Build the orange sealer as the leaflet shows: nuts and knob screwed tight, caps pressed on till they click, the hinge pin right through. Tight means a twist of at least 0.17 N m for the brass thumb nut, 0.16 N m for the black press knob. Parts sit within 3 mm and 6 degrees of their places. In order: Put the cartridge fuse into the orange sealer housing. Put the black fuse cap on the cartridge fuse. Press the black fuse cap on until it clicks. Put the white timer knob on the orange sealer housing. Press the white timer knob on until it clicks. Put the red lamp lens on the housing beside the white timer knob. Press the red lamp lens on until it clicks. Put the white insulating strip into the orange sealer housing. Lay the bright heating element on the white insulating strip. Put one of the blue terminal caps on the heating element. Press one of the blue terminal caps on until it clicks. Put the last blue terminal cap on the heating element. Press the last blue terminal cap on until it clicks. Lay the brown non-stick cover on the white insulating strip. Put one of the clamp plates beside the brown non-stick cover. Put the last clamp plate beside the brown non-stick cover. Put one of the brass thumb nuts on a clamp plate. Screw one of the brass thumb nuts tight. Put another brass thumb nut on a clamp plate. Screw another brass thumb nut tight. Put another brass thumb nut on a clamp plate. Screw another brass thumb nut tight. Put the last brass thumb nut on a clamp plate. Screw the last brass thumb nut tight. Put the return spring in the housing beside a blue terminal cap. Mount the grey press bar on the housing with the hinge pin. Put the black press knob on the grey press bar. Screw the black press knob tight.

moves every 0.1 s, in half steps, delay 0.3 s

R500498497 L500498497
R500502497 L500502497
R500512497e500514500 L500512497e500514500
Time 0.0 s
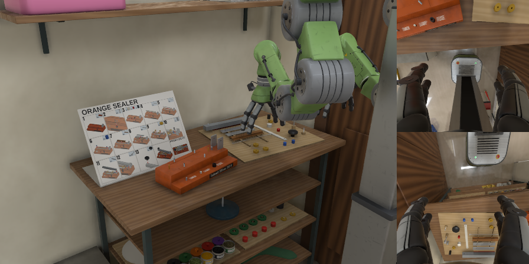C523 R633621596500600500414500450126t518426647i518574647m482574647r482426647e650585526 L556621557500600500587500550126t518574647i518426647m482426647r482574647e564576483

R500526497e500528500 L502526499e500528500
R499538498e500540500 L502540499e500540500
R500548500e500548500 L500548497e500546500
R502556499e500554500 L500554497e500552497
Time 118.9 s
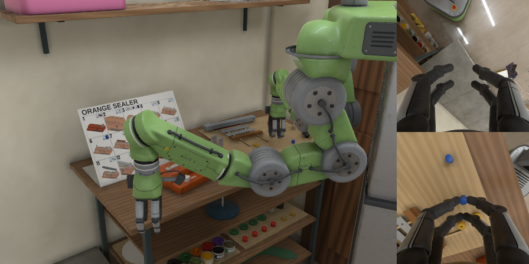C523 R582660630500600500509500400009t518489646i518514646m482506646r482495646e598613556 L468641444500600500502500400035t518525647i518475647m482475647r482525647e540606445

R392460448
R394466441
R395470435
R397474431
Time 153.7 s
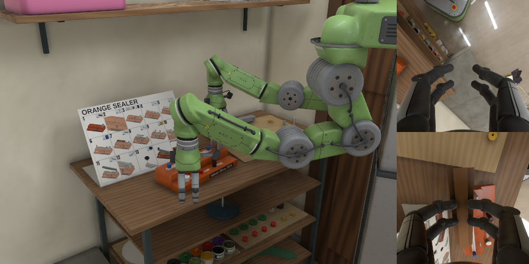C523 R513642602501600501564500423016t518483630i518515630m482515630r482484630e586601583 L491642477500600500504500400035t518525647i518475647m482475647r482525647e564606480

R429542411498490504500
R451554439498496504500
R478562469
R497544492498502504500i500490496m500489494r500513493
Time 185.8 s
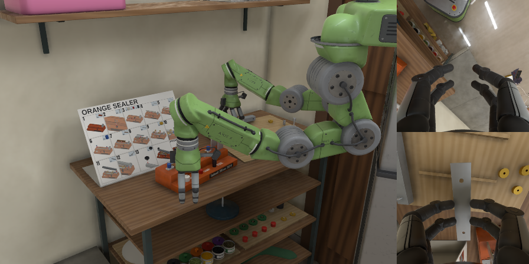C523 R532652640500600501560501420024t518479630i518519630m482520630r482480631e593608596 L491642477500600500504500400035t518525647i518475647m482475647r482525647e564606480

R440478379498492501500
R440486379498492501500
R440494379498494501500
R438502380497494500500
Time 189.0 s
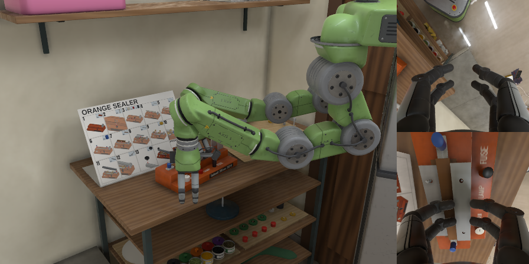C523 R495659568501600500571500429024t518479630i518519630m482520630r482480631e571609570 L491642477500600500504500400035t518525647i518475647m482475647r482525647e564606480

R503504500
hold
hold
hold
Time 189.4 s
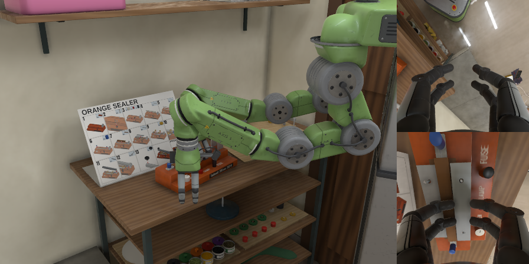C523 R495660568501600500571500429024t518479630i518519630m482520630r482480631e571609570 L491642477500600500504500400035t518525647i518475647m482475647r482525647e564606480

Rt500504498i500494498m500494498r500507497
Rt500501500i500499500m500499500r500501500
Rt500499500i500501500m500501500r500499500
Rt500498500i500502500m500502500r500498500
Rt500497500i500503500m500503500r500497500
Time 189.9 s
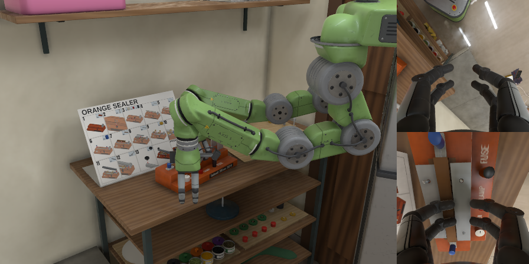C523 R495661568500600500571500429024t518479630i518519630m482520631r482480631e571609570 L491642477500600500504500400035t518525647i518475647m482475647r482525647e564606480

Rt500496500i500505500m500505500r500495500
hold
Rr500498500
hold
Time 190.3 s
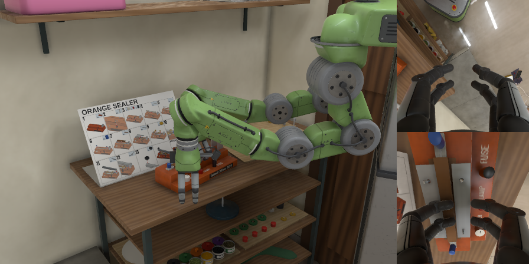C523 R495661568500600500571500429028t518477630i518521631m482522631r482478631e571609570 L491642477500600500504500400035t518525647i518475647m482475647r482525647e564606480

Rt501500500
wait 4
R503496500
R503492500
R504484502
R502474503
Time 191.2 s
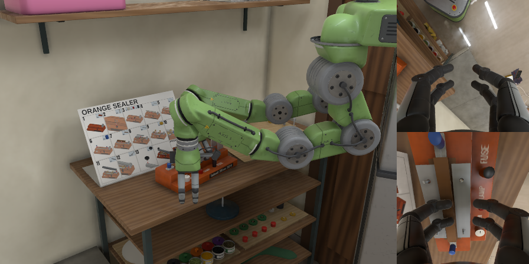C523 R495661568500600500571500429034t519475630i518525630m482525631r482475631e571609570 L491642477500600500504500400035t518525647i518475647m482475647r482525647e564606480

R501474502
hold
hold
hold
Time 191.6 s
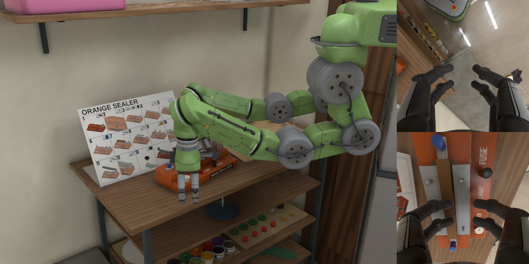C523 R495658568500600500571500429034t519475630i518525630m482525631r482475631e571608570 L491642477500600500504500400035t518525647i518475647m482475647r482525647e564606480

R503492500
R503488500
R503490500
hold
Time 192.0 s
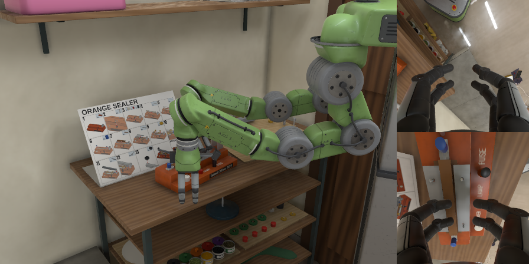C523 R495656568500600500570500429034t519475630i518525630m482525631r482475631e570607570 L491642477500600500504500400035t518525647i518475647m482475647r482525647e564606480

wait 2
Rt500498502i500502502m500502502r500498502
Rt500488510i500512510m500512510r500488510
Rt500475516i500530517m500530517r500470517
Rt500461514i500538514m500537514r500463514
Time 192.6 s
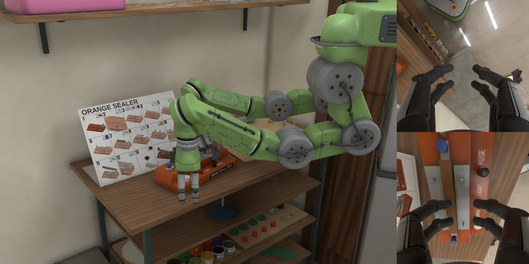C523 R495655568500600500571500429034t519475630i518525630m482525631r482475631e570607570 L491642477500600500504500400035t518525647i518475647m482475647r482525647e564606480

Rt500463507i500533507m500532507r500468507
Ri500522500m500522500r500478500
Rt499490499i500511499
hold
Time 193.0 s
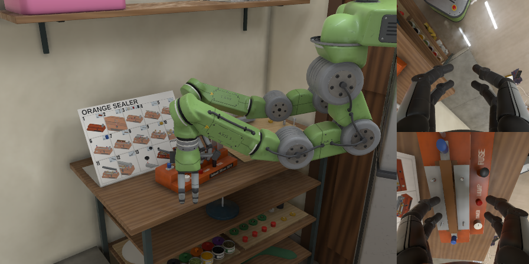C523 R495655568500600500571500429099t519442648i518558648m482558648r482442648e570607570 L491642477500600500504500400035t518525647i518475647m482475647r482525647e564606480

Rt500500499
R507484505t500506500i500494500m500494500r500505500
R512462511500498500500t500511500i500488500m500489500r500511500
R525452531500494500500t500512500m500489500r500511500
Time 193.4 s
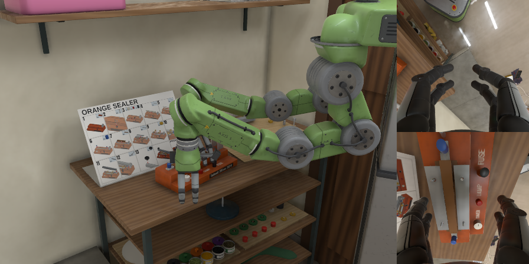C523 R495655568500600500571500429126t518426647i518574647m482574647r482426647e570607570 L491642477500600500504500400035t518525647i518475647m482475647r482525647e564606480

R543462558500490500500t500509499i500490499m500490499r500510499
R560472582500488500500t500506499i500489499m500490499r500510499
R573474598500486500500t500505500i500489500m500489500r500510500
R579476606499484498500t500505500i500488500m500488500r500511500
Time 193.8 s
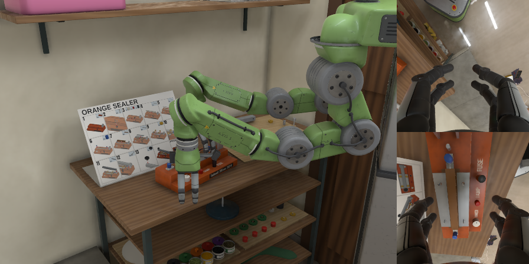C523 R498648572500600500572500431108t518438647i518562647m482563647r482437647e572604571 L491642477500600500504500400035t518525647i518475647m482475647r482525647e564606480

R580480607500484497500t500506500i500487500m500488500r500512500
R580484607500484497500t500508500i500488500m500488500r500511500
R581486609502484499500t500508500i500488500m500488500r500511500
R581490609502484499500t500509500i500488500m500488500r500512500e541500529
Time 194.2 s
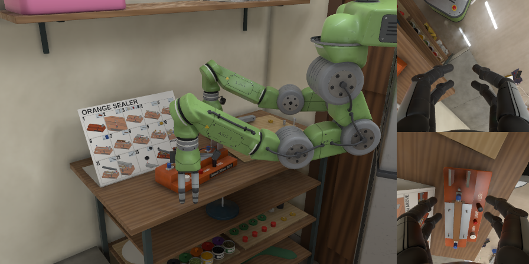C523 R512643592499600499579500439088t518445647i518549647m482549647r482450647e584603578 L491642477500600500504500400035t518525647i518475647m482475647r482525647e563606480

R581494609502484496500t500509500i500488500m500488500r500512500e535508528
R581500609500484497500t500509500i500489500m500488500r500512500e528508529
R581502609502484499500t500510500i500495500m500495500r500505500e528504529
R583506608502484499500t500512500i500496500m500495500r500506500e525502529
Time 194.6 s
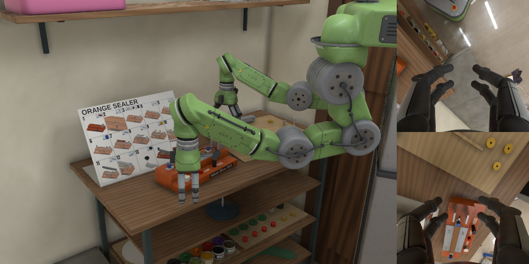C523 R528640614499600499586501448064t518455647i518535647m482535647r482463647e595602584 L491642477500600500504500400035t518525647i518475647m482475647r482525647e563606479

R583508608502482499500t500512500e520498532
R580512607502482499500t500502499i500494499m500494499r500506499e516504536
R580516607503484498500t500505498i500488497m500488497r500513497e514506540
R579520606502484499500t500502500i500499500m500499500r500502500
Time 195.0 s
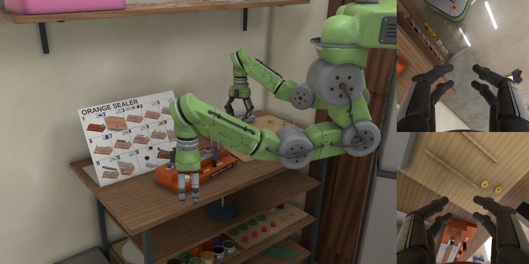C523 R545641636499600499591501459043t518468647i518527647m482527647r482472647e601603590 L491642477500600500504500400035t518525647i518475647m482475647r482525647e563606480

R580522607502484499500t500508499i500495498m500494498r500506498
R579526606502484499500t500501501i500506501m500506501r500494501
R581530605503484500500i500505501m500505501r500495501
R579532603503484500500t500498501
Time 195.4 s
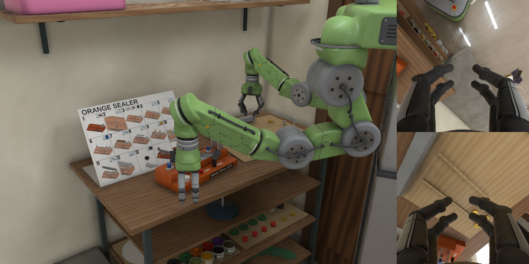C523 R561644658500600499595500470031t518474646i518520645m482520645r482480646e604603598 L491641477500600500504500400035t518525647i518475647m482475647r482525647e563607480

R578534604503484500500
R576538603503486500500
R577544600503484500500
R563552583504486499500
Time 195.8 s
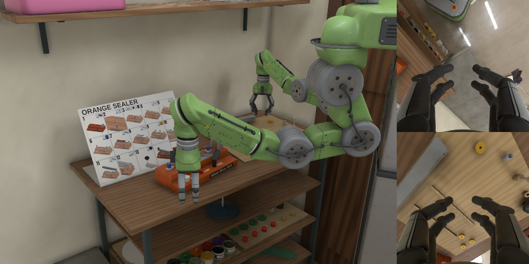C523 R577651680500600499598500481035t518474647i518525646m482525646r482475647e607604610 L491641477500600500504500400035t518525647i518475647m482475647r482525647e563607480

R541566552504492499500
R519560523
R507532505
hold
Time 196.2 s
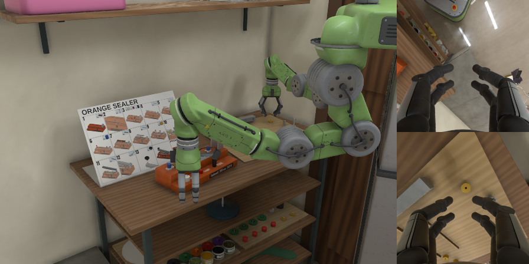C523 R591661699500600498600499491035t518474647i518525646m482525646r482475647e610603624 L491641477500600500504500400035t518525647i518475647m482475647r482525647e563607480

hold
hold
hold
hold
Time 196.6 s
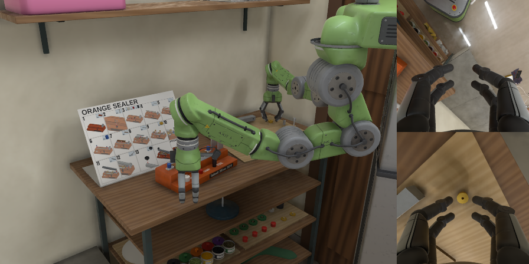C523 R592667701500600500600499491035t518474647i518525646m482525646r482475647e611605626 L491641477500600500504500400035t518525647i518475647m482475647r482525647e563607480

R500498497
R499496496
hold
hold
hold
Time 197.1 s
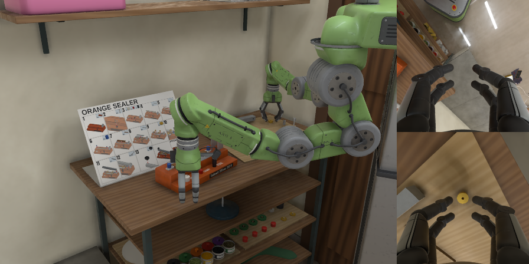C523 R592667701500600500600500491035t518474647i518525646m482525646r482475647e611606626 L491641477500600500504500400035t518525647i518475647m482475647r482525647e563607480

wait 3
R503514498
R503528498
R502524496
hold
